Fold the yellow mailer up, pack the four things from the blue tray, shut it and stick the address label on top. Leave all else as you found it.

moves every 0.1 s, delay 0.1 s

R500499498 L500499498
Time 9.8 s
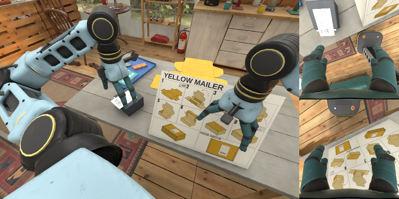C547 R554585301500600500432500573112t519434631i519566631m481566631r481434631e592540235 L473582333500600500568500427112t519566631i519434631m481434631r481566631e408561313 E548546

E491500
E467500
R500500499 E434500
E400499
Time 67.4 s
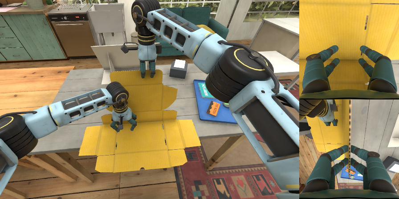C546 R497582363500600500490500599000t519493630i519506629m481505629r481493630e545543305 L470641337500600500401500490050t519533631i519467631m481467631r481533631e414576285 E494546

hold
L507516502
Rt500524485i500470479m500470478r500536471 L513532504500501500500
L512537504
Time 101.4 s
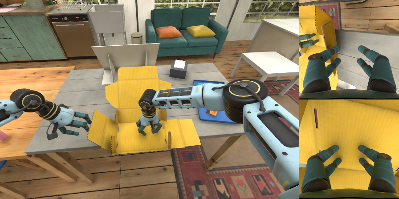C546 R500651339501600501404501473044t519469631i519529630m481534630r481472631e562564308 L425623325535593513407536491038t519527631i519473631m481472631r481528631e377562247 E494546

L525470515493501514500t500490497i500516496m500515496r500485496e515489540
L550477523493501514500t500499500i500501500m500501500r500500501e527494558
L563484527494501513500i500495501r500505501e536496564
L568494527495501512500e545497565
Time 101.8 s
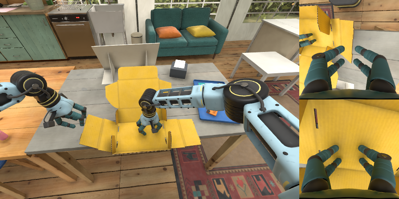C546 R500651339501600500404501473044t519469631i519529630m481534630r481472631e562564308 L431614329521598506403521490026t519522630i519481630m481479630r481521630e384559263 E494546

L567504526496501512500
L562521523497501513500t500501500
L554533519498500513500
L537531512500500510500i500499500
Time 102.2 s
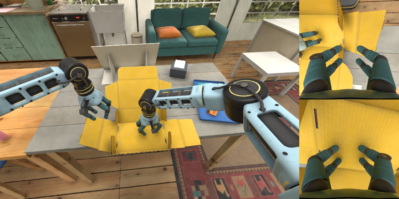C546 R500651339501600501404501473044t519469631i519529630m481534630r481472631e562564308 L452617338506600500401506490035t519526631i519475631m481475631r481526631e401560282 E494546

hold
hold
hold
hold
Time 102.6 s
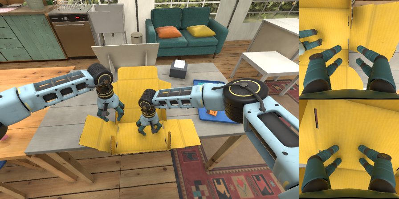C546 R500651339501600501404501473044t519469631i519529630m481534630r481472631e562564308 L458623340500600500400500490035t519526631i519474631m481475631r481526631e406561285 E494546

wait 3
L500501500
hold
hold
L500501500
hold
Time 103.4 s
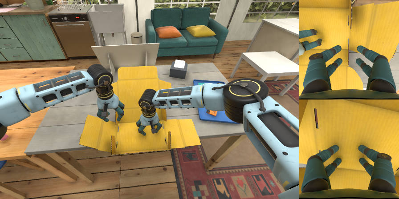C546 R500651339501600501404501473044t519469631i519529630m481534630r481472631e562564308 L458623340500600500400500490035t519526631i519474631m481475631r481526631e406561285 E494546

hold
R504488497t500507499i500491499m500492499r500506499 L501513502
R505467496t500514498i500480496m500480497r500517496 L501525504500501500500
R505446496t500521494i500470490m500470492r500528490 L501532503
R506436494500500500500t500498501i500505502m500500501r500496501 L501531500500501500500
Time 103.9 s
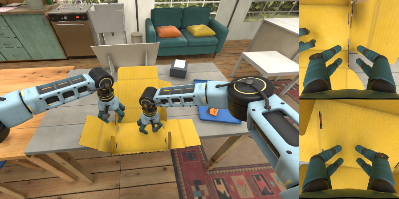C547 R501643337500600500404500473014t519482628i519512627m481517628r481486627e565559307 L458629340500600500400500491036t519526631i519474631m481475631r481526631e406564284 E494546

R515442492500503500500m500510503 L501529498
R515461493r500483505 L501521498
R512480496 L500512499
R505493498499501500500
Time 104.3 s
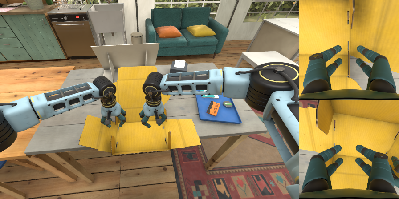C546 R504628336500600501403500475036t519474631i519525631m481526631r481474631e572551306 L458637340500600499400500491036t519526631i519474631m481475631r481526631e408567285 E494546

Rt500499500
hold
hold
R505495497500501500500 L500502498
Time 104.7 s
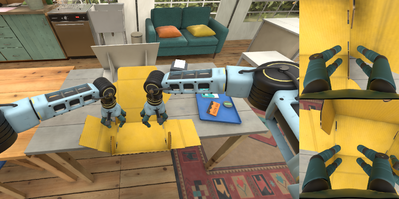C546 R505627336500600500403500476037t519473631i519526631m481527631r481473631e573551306 L458638340500600500400500491036t519526631i519474631m481475631r481526631e408567284 E494546

R511489495500503500500 L500507497t500498500i500502500m500502500r500498500
R526487493500507500500 L500508497t500495500i500504500m500505500r500495500
R542491490500512500500 Li500504500
R545506491500512500500 Lt500495500i500504500m500505500r500495500
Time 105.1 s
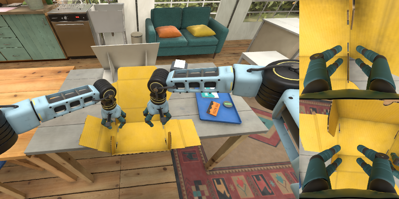C546 R512624334500600500402500483038t519473631i519526631m481527631r481473631e580549304 L458640339500600500400500491029t519522631i519477631m481478631r481522631e408568284 E494546

R535525493500509500500 Lt500496500i500504500m500505500r500496500
R520540495499505500500 L500500499t500496500i500504500m500505500r500496500
R508549497 Lt500496500i500504500m500505500r500496500
R502539498 Lt500496500i500504500m500505500r500496500
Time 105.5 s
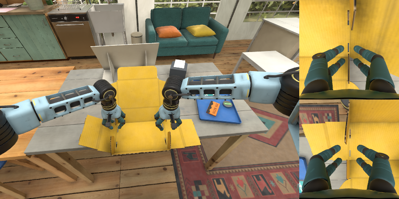C546 R521635333500600500400500491038t519473631i519526631m481527631r481473631e586554302 L458640340500600500400500491019t519517631i519482631m481484631r481518631e407568284 E494546

R500524499 Lt500496500i500504500m500505500r500496500
Lt500496500i500504500m500505500r500496500
Lt500496500i500504500m500505500r500496500
Lt500496500i500504500m500505500r500496500
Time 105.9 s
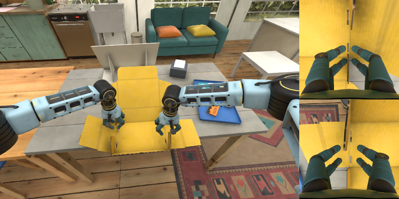C546 R521641333500600500400500491038t519473631i519526631m481527631r481473631e585557303 L458640339500600500400500491010t519512631i519486631m481489631r481513631e407568284 E494546

R500499499 Lt500496500i500504500m500505500r500496500
Lt500495500i500504500m500505500r500496500
Lt500495500i500504500m500504500r500501500
L501501496t500496500i500504500m500500499r500501500
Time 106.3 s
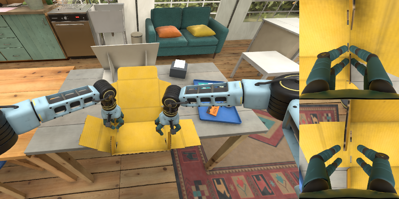C546 R521641333500600500400500491038t519473631i519526631m481527631r481473631e585557302 L458640339500600500400500491000t519506631i519491631m481494631r481511631e407568284 E494546

L501504492i500504500m500499500
L501507488i500505500m500499500
Rt500502500i500497500m500498500r500502500 L501508487t500497498i500505498m500506498r500494498
Rt500511500i500495500m500489500r500511500 L501509487t500496498m500507498
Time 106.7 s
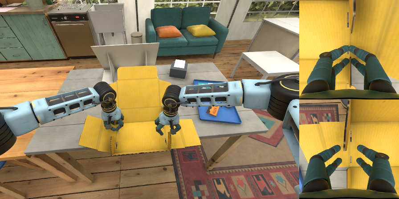C546 R521641333500600500400500491037t519473631i519526631m481527631r481473631e585557302 L458642337500600500400500491000t519505631i519492632m481494631r481511631e406569283 E494546

Ri500495500 L501510488
Rt500505500i500495500m500495500r500505500 L500512488
Rt500503500i500495500m500497500r500503500 L500512490
Ri500495500m500498500r500502500 L500513492
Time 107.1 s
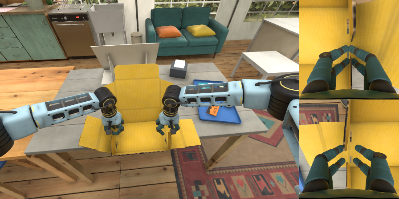C546 R521641333500600500400500491021t519482631i519520631m481518631r481482631e585557303 L458645333500600500400500491000t519505631i519492631m481495631r481511631e405571282 E494546

Rt500503499i500495499m500495499r500505499 L501514494
Rt500501500i500498500m500499500r500501500 L501511495
Ri500499500 Lt500497499i500504498
hold
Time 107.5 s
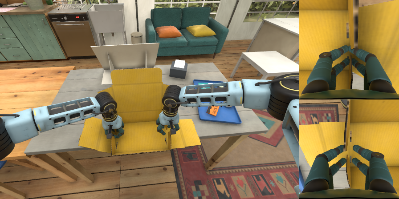C546 R521641333500600500400500491016t519484631i519516631m481515631r481485631e585557303 L459649332500600500400500491000t519505631i519492631m481495631r481510631e405572282 E494546

Rt500502500i500498500m500499500r500502500
Rt500505500i500495500m500496500r500504500 L499501499
Rr500505500 Li500504498
Rt500505500i500495500m500496500r500505500 Lt500498499
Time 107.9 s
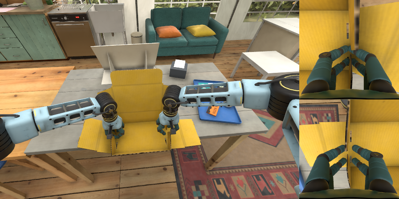C546 R521641333500600500400500491009t519488631i519513631m481513631r481487631e585557303 L459649332500600500400500491000t519505631i519492631m481495631r481510631e405572282 E494546

Rt500505500i500495500m500496500r500505500
Rt500505500i500495500m500496500r500505500
Rt500505500i500495500m500496500r500505500
Rt500499500i500500499m500496500r500505500
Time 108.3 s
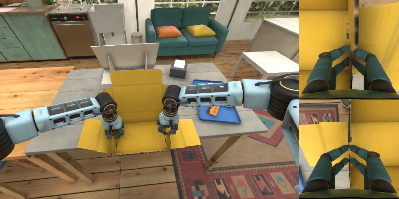C546 R521641333500600500400500491000t519493632i519509632m481509631r481492631e585557303 L459649332500600500400500491000t519505631i519492631m481495631r481510631e405572282 E494546

Rt500503499i500496498m500497499r500503499
Rt500511495i500483492m500486493r500515492
Rt500518490i500473485m500475485r500525484
Rt500520488i500470480m500471481r500529480
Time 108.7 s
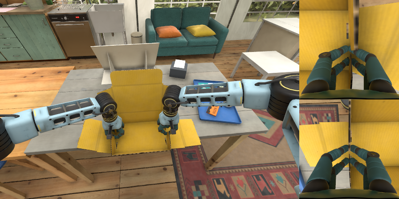C546 R521641333500600500400500491000t519494631i519507631m481508630r481494631e585557303 L459649332500600500400500491000t519505631i519492631m481495631r481510631e405572282 E494546

Rr500528481
Li500503499
Rt500518489i500471482m500473483r500526482
Rt500513493i500479488m500480489r500519489
hold
Li500503498
hold
hold
hold
R500499498
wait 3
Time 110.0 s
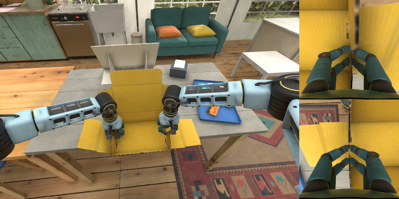C546 R521641333500600500400500491000t519494630i519507631m481507630r481494630e585557303 L459649332500600500400500491000t519505631i519491630m481495631r481510631e405572282 E494546

R499505501i500480489m500481489r500519489 Lt500499499m500504498
R499512502t500512494i500481490m500482490r500517490 Lt500502500i500500499m500500499r500498500
R498517504t500511495i500482491m500483491r500516491 Lt500508500i500496500m500494499r500502500
R498522505t500512494i500481490m500482491r500518490 Lt500510500i500493501m500492500r500504500
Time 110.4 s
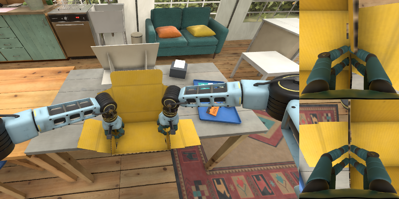C546 R520642334500600500400500491000t518494630i519507631m481507630r481494630e584558304 L459649332500600500400500491001t519508631i519491630m481492631r481510631e405572283 E494546

R499525505t500514493i500479488m500481490r500520489 Li500494501m500493500
R500524503t500515492i500477487m500479488r500522487 L500497501t500505501r500505501
R501521502m500480489r500522488 L500477501i500499500m500498500
R501520500i500478487r500521488 L500455501
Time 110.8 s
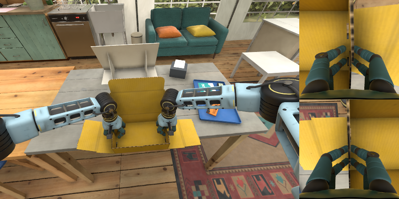C546 R520647335500600500400500491000t518494630i519507631m481507629r481494630e582560304 L459648332500600500400500491013t519515631i519485631m481486631r481514631e405572282 E494546

R501519500 L500438503t500499500i500501500r500500501
R501516499500500499500 L499432503500500500500t500506500i500494500m500493500r500506500
R501511497505500500500e500499500 L491433502500500498500t500516500i500484500m500484500r500515500
R502509496510500500500t501514493i500478488m500481490r500521489 L479439500501500496500m500485500
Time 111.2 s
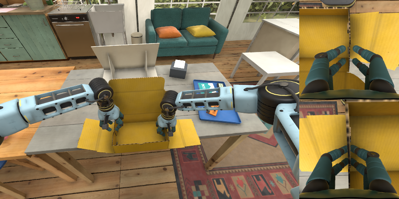C546 R520649336500600503400500491000t518495630i519507630m481506629r481494630e582561305 L458627333500600501400501491025t519522631i519480631m481480631r481520632e401563282 E494546

R502508496514500501500 L460454498502500492500t500509500
R502507495515500501500e510502496 L445468495504500488500
R501506496512500501500e509506496 L435480492505499486500
Re504506498 L431488490505499485500
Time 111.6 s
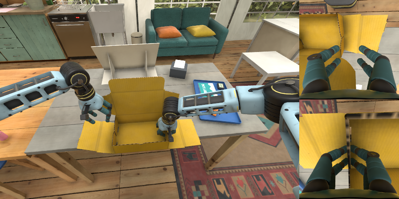C546 R520649335498598518400500491000t518495630i519507630m481507630r481494630e585560303 L443614332512599505401513491044t519530631i519470631m481470631r481530631e388559269 E494546

L431499486505499484500
L434510483505499482500
L441524481505499483500
L449536482505499485500
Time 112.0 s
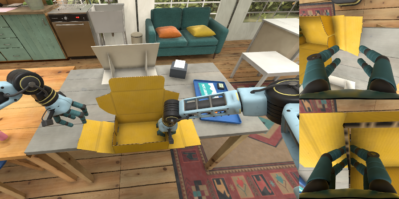C546 R520649335498598520400500491000t518495630i519507630m481507630r481494630e586560303 L421616327532594511406533492045t519530631i519469631m481470631r481530631e377560249 E494546

L463545487503499490500
L474548492
L487536496
hold
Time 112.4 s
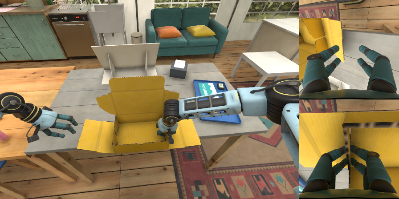C546 R520649335498598520400500491000t518495630i519507630m481507630r481494630e586560303 L411631323540591514409541492045t519530631i519469631m481470631r481530631e376563242 E494546

hold
hold
hold
hold
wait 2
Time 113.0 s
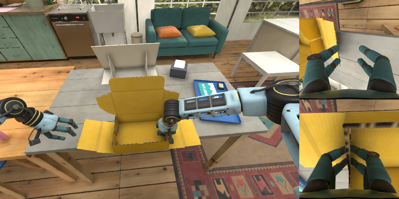C546 R520649335498598520400500491000t518495630i519507630m481507630r481494630e586560303 L410632323540591514409541492045t519530631i519469631m481470631r481530631e376563242 E494546

L501498499
hold
hold
hold
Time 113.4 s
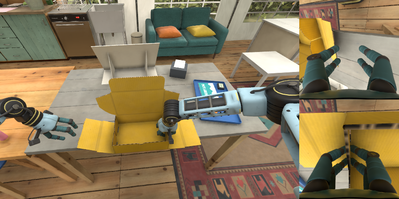C546 R520649335498598520400500491000t518495630i519507630m481507630r481494630e586560303 L410632323540591514409541492045t519530631i519469631m481470631r481530631e376563242 E494546

hold
R502506497503500500500 L499513499
R501505496505499500500e503508498 L498525497
R500505495507499501500e507517495 L503530497
R500505496507499501500e510526492 L510526498
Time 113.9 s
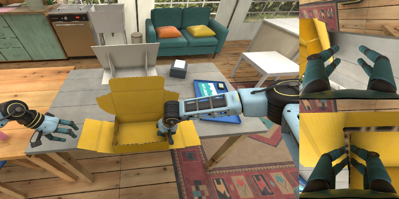C546 R520649335498597523400500491000t518494630i519507630m481507630r481494630e587561302 L410638323540591514409541492045t519530631i519469631m481470631r481530631e376565243 E494546

Re510523492 L511516498
R502506498504500500500
L503502499501499500500
R501506498
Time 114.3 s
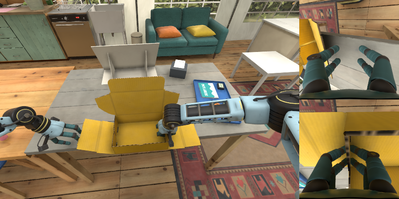C546 R519649335497596527400500490000t518494630i519507630m481507630r481494630e589566301 L412642322540591514409541492045t519530631i519469631m481470631r481530631e376566244 E494546

hold
hold
L511487500
L521475500
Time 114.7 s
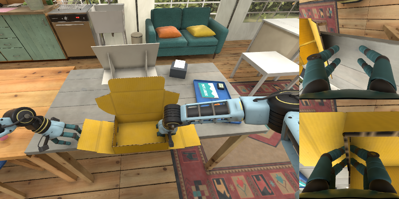C546 R519649335497596527400500490000t518494630i519507630m481507630r481494630e589567300 L413642322540591515409541491045t519530631i519470631m481470631r481530631e376566244 E494546

L532467501500500501500
L538466502e501492508
R501504498 L542468504499500501500e503493514
R501501498 L542471505499500501500
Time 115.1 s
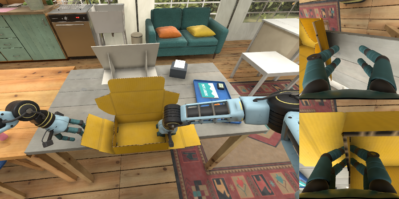C546 R519649335497596528400500490000t518494630i519507630m481507630r481494630e589566301 L424631323539591515409540491045t519530631i519470631m481470631r481530631e376563246 E494546

R501499498 L531479504
R501497498 L517488501500500501500i500500501
R500497498
hold
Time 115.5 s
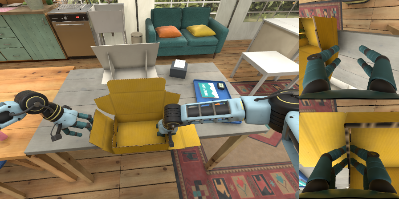C546 R519648334497596528400500490000t518494630i519507630m481507630r481494630e589566300 L431626324537592514408539491044t519530631i519470631m481470631r481530631e377562248 E494546

L501500499i500499500
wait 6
Rt500512494i500481490m500483491r500518490
Rt500510495i500483492m500485493r500516492
Rt500509496i500485493m500487494r500514493
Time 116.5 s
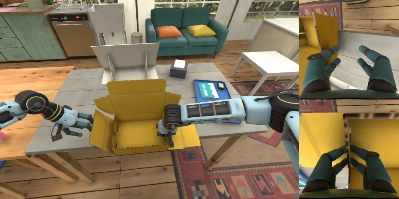C546 R519648334497596528400500490000t518494630i519508631m481507630r481494630e589566300 L432626324538592514408539491045t519530631i519469631m481470631r481530631e377562248 E494546

Rm500488494r500513494
Rt500508497i500486494m500489495r500512495 Li500500499
Ri500487494
Rm500490495
Rr500511494
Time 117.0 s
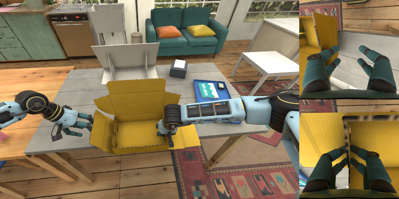C546 R519648334497596528400500490000t518494631i519508631m481508630r481493631e589566300 L432626324538592514408539491044t519530631i519470631m481470631r481530631e377562248 E494546

Ri500488494
Rt500508497r500511495 Li500499501
Rr500510495
Rm500490496
R501500499
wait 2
R501503500496500500500
R501505500491500500500
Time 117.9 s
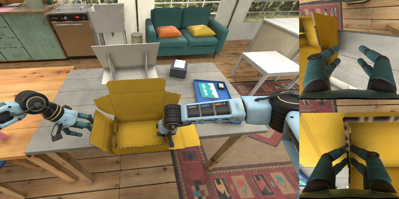C546 R520648334497596527400500490000t518494631i519508631m481508630r481493631e589566300 L432626324538592514408539491045t519530631i519469631m481470631r481530631e377562248 E494546

R501507501488500499500
R502508501487500499500 L501500499
R502509501487500499500
R502511501488500499500
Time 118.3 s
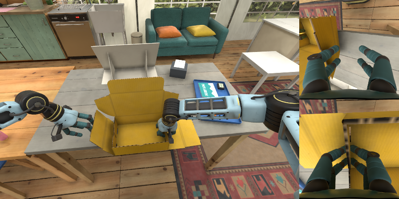C546 R520649335499599513400500490000t518494631i519508631m481508630r481494630e587567301 L432626324538592514408539491045t519530631i519469631m481470631r481530631e377563249 E494546

R502510501491500499500
hold
R503508499502500500500
R503507498507500500500
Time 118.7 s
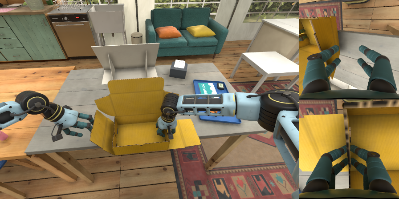C546 R520650335499600507400500490000t518494631i519508630m481508630r481494630e585568302 L432626324538592514408539491045t519530631i519469631m481470631r481530631e378563249 E494546

R503506498510500500500
R502505498511500501500 L501499500i500500499
R502505498
hold
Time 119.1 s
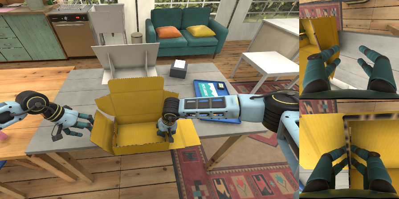C546 R520649335498599517400500490000t518495630i519508630m481508631r481493630e588567301 L432626324538592514408539491044t519530631i519470631m481470631r481530631e378563249 E494546

hold
R502506499502500500500 Li500499501
hold
hold
hold
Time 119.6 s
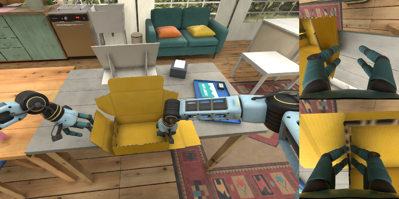C546 R520649335498598518400500490000t518495630i519508630m481508631r481493630e588567301 L432626324538592514408539491045t519530631i519469631m481470631r481530631e377563249 E494546

L518493499500499500500
L535486499
L550484499500499500500
R502506499501500500500 L555487501
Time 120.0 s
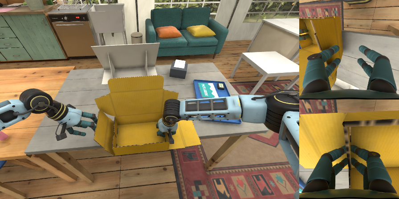C546 R520649335498598518400500490000t518495630i519508630m481508631r481493630e588567301 L440623324537592515408539490045t519530631i519469631m481470631r481530631e379563252 E494546

L556497504499500502500
L554507507497501504500
L548522508495501508500
L539534508493502511500i500499500e537510546
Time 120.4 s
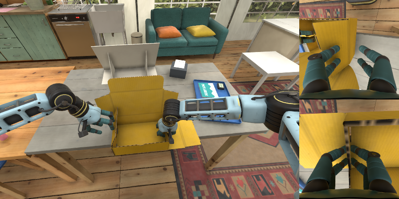C546 R520649335498598518400500490000t518495630i519508630m481508631r481493630e588567301 L457624326534593511407535489042t519530631i519472631m481470631r481530631e386565265 E494546

L522545505492502516500i500497500e536508540
L507548503492501518500i500496500e533509532
L498536500495501515500
Li500497501
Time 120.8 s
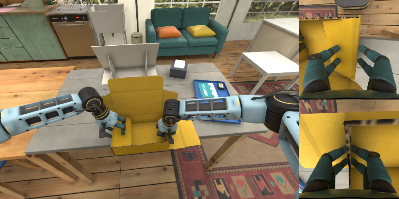C546 R520649335498598518400500490000t518495630i519508630m481508631r481493630e588567301 L462638327517598502402517489045t519530631i519469630m481470631r481530631e396568277 E494546

L498508499500500504500i500498501
hold
hold
Li500501500
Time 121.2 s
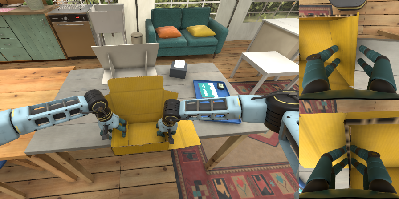C546 R520649335498598518400500490000t518495630i519509630m481508631r481493630e588567301 L462640327514599502402514489047t519530631i519467631m481469631r481530631e397568278 E494546

L499507499502499503500t500497499i500504499m500504500r500495499
L497516497506499507500t500493499i500510499m500509499r500490498
L495522495509499511500t500494499i500509499
L494523494510499513500t500494500i500508499m500509499r500492499
L494518494508499511500t500502501i500500501m500499501r500504501
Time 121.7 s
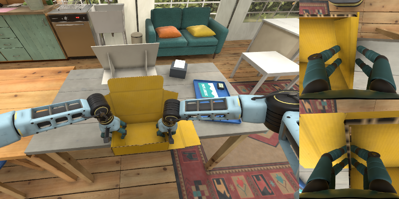C546 R520649335498598518400500490000t518495630i519509630m481508631r481493630e588567301 L460645327506599509401507488034t519524630i519474630m481475630r481522630e398570278 E494546

Lm500496501
Li500497501
L499502499m500497501
Lt500494500i500501500m500499500r500496500
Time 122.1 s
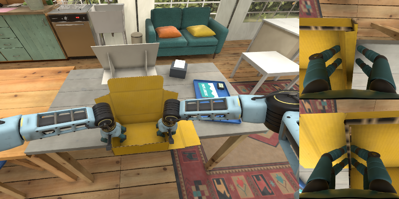C546 R520649335498598518400500490000t518495630i519509630m481508631r481493630e588567301 L459648326499599514401500488039t519527631i519472631m481472631r481526631e399570278 E494546

Lt500494500i500501500m500501500
Lt500494500r500495500
Lt500494500m500501500r500495501
Lt500494500r500496501
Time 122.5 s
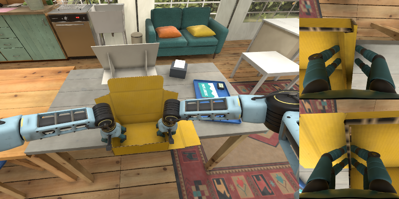C546 R520649335498598518400500490000t518495630i519509630m481508631r481493630e588567301 L459648326499599514401500488033t519520631i519471632m481472631r481522631e399570278 E494546

Lt500494500r500495500
Lt500494500r500494500
Lt500494500r500494500
Lt500494500r500494500
